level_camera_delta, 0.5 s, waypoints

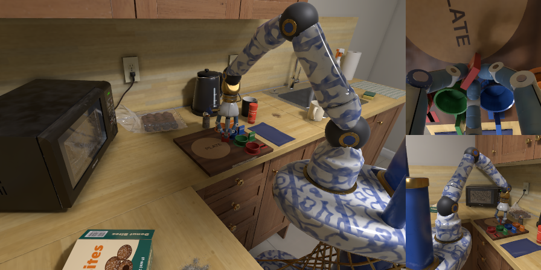R 120 490 883, -1 100 -7, 10 7 99, 13, tips 0 -16 146, 12 7 146, -12 7 145. Base. Camera 543, 2 49 87, 100 -4 0

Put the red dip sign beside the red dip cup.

R502482500500500500487t500517491i479488487m520488487 B500500500
